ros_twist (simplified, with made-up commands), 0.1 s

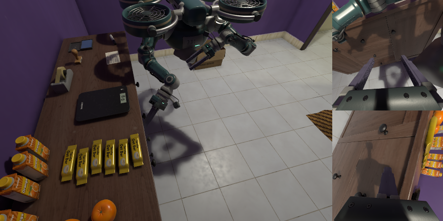R 558 -363 732, 47 -68 -57, 22 -53 82, 0. L 260 -53 796, -1 -82 -58, -98 12 -15, 80. Camera 993 -359 1343, -62 14 -77, 24 97 -2

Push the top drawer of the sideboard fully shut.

right_twist: {linear: {x: 0.023, y: 0.221, z: 0.004}, angular: {x: 0.16, y: -0.03, z: 0.07}}
right_gripper: {position: 0.040}
left_twist: {linear: {x: 0.000, y: -0.001, z: 0.000}, angular: {x: 0.00, y: 0.00, z: 0.00}}
left_gripper: {position: 0.080}
